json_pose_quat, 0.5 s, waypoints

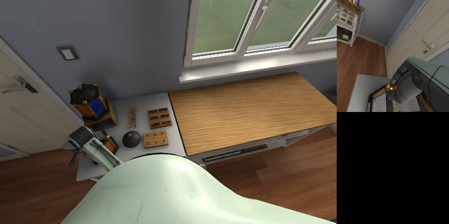R 431 405 929, 0 0 -100, 46 89 0, 10, tips 17 35 149, 21 74 150, 8 53 84, -13 50 75. Base. Camera 102 -13 1667, 56 -10 -82, -18 -98 0
{"arm": {"position": [0.431, 0.405, 0.929], "rotation": [0.000, 0.238, 0.971, 0.000], "gripper": 0.010, "thumb": [0.017, 0.035, 0.149], "index": [0.021, 0.074, 0.150], "middle": [0.008, 0.053, 0.084], "ring": [-0.013, 0.050, 0.075]}, "base": [0.000, 0.000, 0.000]}

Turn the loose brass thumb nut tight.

{"arm": {"position": [0.430, 0.406, 0.930], "gripper": 0.009, "thumb": [0.003, 0.038, 0.149], "index": [0.037, 0.073, 0.150]}}
